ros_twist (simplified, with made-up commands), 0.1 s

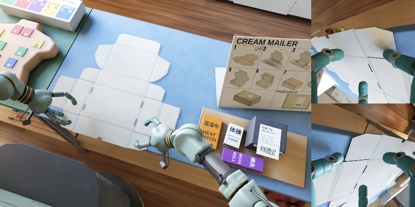R 396 -180 48, 10 61 -79, 13 78 61, 74, tips 0 -45 146, 39 22 146, -39 23 146. L 396 144 47, 10 -61 -79, -13 78 -62, 74, tips 0 45 147, 39 -22 147, -39 -22 147. Base. Camera 166 -278 921, 39 11 -92, 29 -96 1

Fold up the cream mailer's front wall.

right_twist: {linear: {x: -0.003, y: 0.044, z: 0.023}, angular: {x: 0.05, y: -0.03, z: -0.09}}
right_gripper: {position: 0.075}
right_thumb: {thumb_x: 0.000, thumb_y: 0.000, thumb_z: 0.000}
right_index: {index_x: 0.000, index_y: 0.000, index_z: 0.000}
right_middle: {middle_x: 0.000, middle_y: 0.000, middle_z: 0.000}
left_twist: {linear: {x: 0.055, y: -0.037, z: -0.003}, angular: {x: 0.27, y: 0.10, z: 0.13}}
left_gripper: {position: 0.074}
left_thumb: {thumb_x: 0.000, thumb_y: 0.000, thumb_z: 0.000}
left_index: {index_x: 0.000, index_y: 0.000, index_z: 0.000}
left_middle: {middle_x: 0.000, middle_y: 0.000, middle_z: 0.000}
cmd_vel: {linear: {x: 0.000, y: 0.000}, angular: {z: 0.00}}
